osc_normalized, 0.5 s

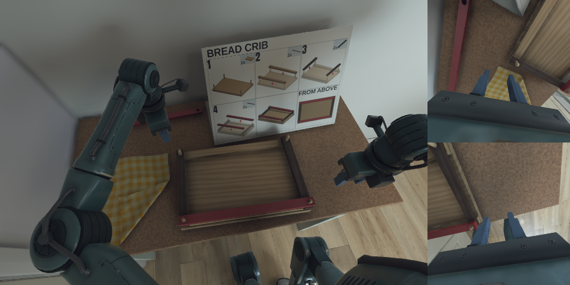R 321 -111 115, 0 0 -100, -6 -100 0, 38. L 541 333 123, 0 0 -100, -98 -19 0, 39. Base. Camera 198 232 639, 48 -5 -88, -17 -99 -3

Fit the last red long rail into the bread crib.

[0.000, 0.000, 0.000, 0.000, 0.000, 0.000, 0.30, 0.000, 0.000, 0.000, 0.000, 0.000, 0.000, 0.30, 0.100, 0.412, -0.171]
